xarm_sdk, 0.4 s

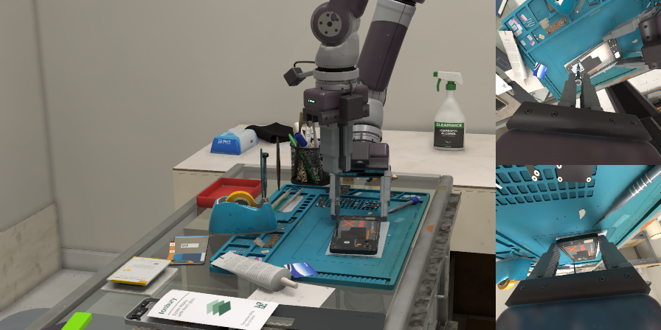R 402 74 25, -8 60 -80, -99 -14 0, 74. L 416 181 140, 0 0 -100, -60 -80 0, 14. Base. Camera 121 1414 486, 33 -91 -26, -94 -33 -3
right.set_servo_cartesian([401.9, 73.9, 24.7, -179.9, 37.0, -81.9])
right.set_gripper_position(673)
left.set_servo_cartesian([415.9, 180.6, 139.6, 179.9, 0.0, -36.9])
left.set_gripper_position(124)
base.move(0.0, 0.0, 0.0)

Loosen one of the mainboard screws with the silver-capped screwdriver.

right.set_servo_cartesian([401.8, 73.8, 24.9, -179.8, 37.0, -81.8])
right.set_gripper_position(615)
left.set_servo_cartesian([415.2, 180.5, 142.6, 179.8, 0.0, -70.7])
left.set_gripper_position(0)
base.move(0.0, 0.1, 0.0)
